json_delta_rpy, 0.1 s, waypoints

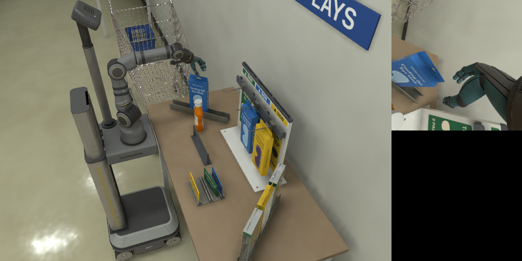R 489 79 341, 33 -28 -90, 73 69 5, 45, tips 13 10 105, 20 68 106, 6 68 105. Base. Camera 23 -1406 1344, 20 71 -68, 95 -30 -3

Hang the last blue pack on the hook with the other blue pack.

{"arm": {"position": {"x": -11.9, "y": 45.6, "z": -25.0}, "rotation": {"roll": -2.3, "pitch": 0.5, "yaw": 4.4}, "grip": 0.55, "thumb": {"thumb_x": 0.2, "thumb_y": 0.3, "thumb_z": 0.3}, "index": {"index_x": -0.1, "index_y": -1.1, "index_z": 0.2}, "middle": {"middle_x": 0.0, "middle_y": -0.1, "middle_z": 0.0}}, "base": {"forward": -0.1, "left": 0.1, "turn_left": 0.0}}
